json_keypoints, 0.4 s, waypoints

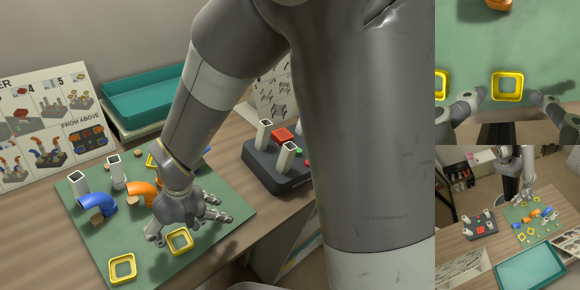R 317 292 65, 0 0 -100, 63 -78 0, 69, tips 0 -47 176, 30 124 157, 0 45 178, -30 124 157. Camera -29 191 706, 73 6 -69, 16 -98 8
{"arm": {"points": [316.5, 292.0, 184.7, 289.1, 326.6, 64.6, 344.9, 257.5, 64.8], "thumb": [0.0, -47.1, 175.7], "index": [30.3, 124.3, 157.2], "middle": [0.0, 45.0, 177.7], "ring": [-30.3, 124.5, 157.1]}}

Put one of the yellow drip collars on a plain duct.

{"arm": {"points": [317.4, 292.7, 156.5, 289.1, 327.6, 36.6, 344.7, 257.5, 36.4], "thumb": [0.0, -47.5, 175.7], "index": [30.3, 124.7, 156.9], "middle": [0.0, 45.4, 177.8], "ring": [-30.3, 123.8, 157.5]}}
